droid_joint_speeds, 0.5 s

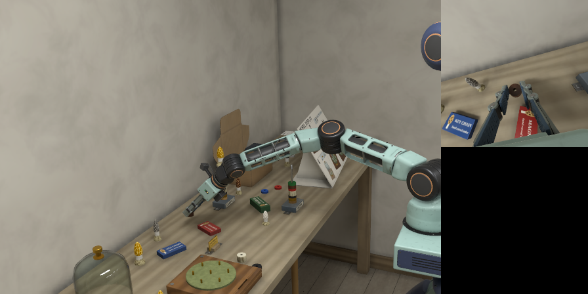R joints 24 77 66 65 -106 42 -123, 860 54 78, 71 -1 -71, -1 -100 0, 31. Torso joints 314. Base. Camera -139 1496 891, 48 -82 -31, -87 -49 -7

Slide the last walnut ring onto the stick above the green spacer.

[0.46, -0.38, 0.04, 0.68, -0.08, 0.22, 0.57, 0.86, -0.001, 0.000, 0.000, 0.000]
